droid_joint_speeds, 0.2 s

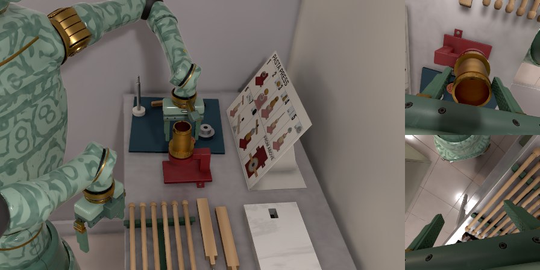R joints 95 8 -110 107 109 -84 124, 348 15 149, 0 0 -100, 0 100 0, 110. L joints -40 86 24 128 102 -91 -165, 300 408 151, 0 0 -100, -76 -65 0, 74. Torso joints 382. Base. Camera 884 -502 1039, -38 67 -63, 84 54 7

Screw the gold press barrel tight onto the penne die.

[0.00, -0.01, 0.00, 0.00, 0.00, 0.00, 0.01, 0.00, 0.00, -0.04, 0.01, 0.01, -0.01, -0.02, -0.02, 0.30, 0.000, 0.000, 0.000, 0.00]
